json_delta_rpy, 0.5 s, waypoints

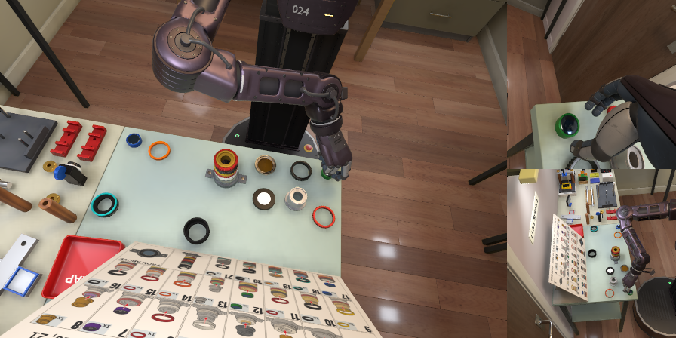R 372 107 49, 0 0 -100, 71 71 -1, 41, tips 13 12 104, 20 66 105, 6 66 105, -8 34 56, -18 33 50. Base. Camera 712 -69 621, -46 0 -89, -16 98 8

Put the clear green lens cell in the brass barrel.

{"arm": {"position": {"x": -2.8, "y": 9.3, "z": -20.0}, "rotation": {"roll": 0.2, "pitch": -0.2, "yaw": 0.0}, "grip": 0.53, "thumb": {"thumb_x": 0.1, "thumb_y": -0.7, "thumb_z": 0.0}, "index": {"index_x": 0.0, "index_y": 0.2, "index_z": 0.4}, "middle": {"middle_x": 0.0, "middle_y": 0.4, "middle_z": 0.0}, "ring": {"ring_x": 0.0, "ring_y": 0.2, "ring_z": -0.3}, "little": {"little_x": 0.1, "little_y": 0.0, "little_z": 0.1}}}
